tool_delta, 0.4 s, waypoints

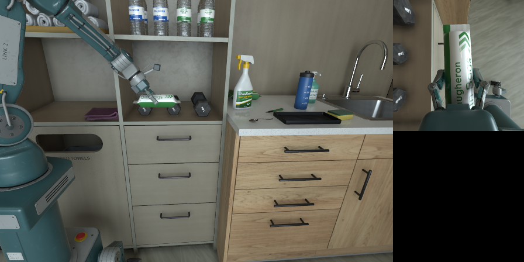R -160 220 881, 62 78 5, 11 -2 -99, 50. Base. Camera 311, 1 37 93, 100 -2 0

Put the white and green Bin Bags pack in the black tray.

R501500502500500500492 B473429507
